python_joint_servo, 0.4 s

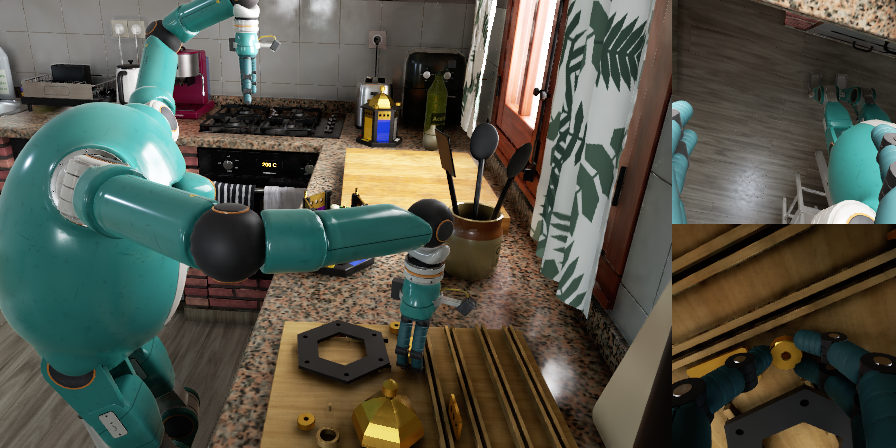R joints 85 73 -73 81 -85 85 -34, 533 -376 35, -1 -2 -100, -48 -87 2, 14, tips 0 -17 145, 12 15 146, -12 14 146. L joints 41 122 11 113 -43 110 -50, 261 354 327, 0 0 -100, 0 -100 0, 126, tips 0 75 145, 12 -74 147, -12 -74 147. Torso joints 466. Base. Camera 302 -1084 580, 12 91 -40, 99 -12 3
right.servo_j([1.491, 1.274, -1.268, 1.414, -1.490, 1.489, -0.595])
right.gripper.move(0.014)
right.move_thumb(0.000, -0.017, 0.145)
right.move_index(0.012, 0.015, 0.146)
right.move_middle(-0.012, 0.014, 0.146)
left.servo_j([0.713, 2.130, 0.191, 1.979, -0.756, 1.912, -0.881])
left.gripper.move(0.126)
left.move_thumb(0.000, 0.075, 0.145)
left.move_index(0.012, -0.074, 0.147)
left.move_middle(-0.012, -0.074, 0.147)
torso.move(0.466)
base.move(0.000, 0.000, 0.000)

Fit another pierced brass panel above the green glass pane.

right.servo_j([1.581, 1.251, -1.295, 1.478, -1.460, 1.527, -0.370])
right.gripper.move(0.000)
right.move_thumb(0.000, -0.003, 0.139)
right.move_index(0.012, 0.004, 0.142)
right.move_middle(-0.012, 0.004, 0.142)
left.servo_j([0.725, 2.127, 0.191, 1.977, -0.755, 1.919, -0.878])
torso.move(0.465)
